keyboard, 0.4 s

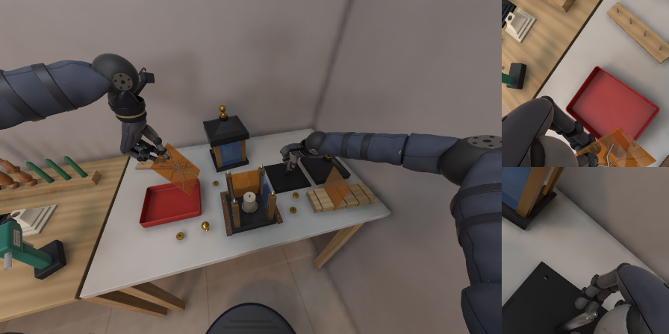R 167 516 533, 0 100 2, -27 -2 96, 26, tips 14 26 124, 23 67 126, 6 68 125, -10 40 66, -21 39 59. L -255 328 372, 49 87 -3, 87 -49 -4, 0, tips 15 -40 124, 24 -51 126, 6 -51 125, -10 -42 56, -22 -42 51. Base. Head 0 45. Camera 591, 0 70 71, 100 0 0

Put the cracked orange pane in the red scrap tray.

L> a45 f75 w13 q12 l5
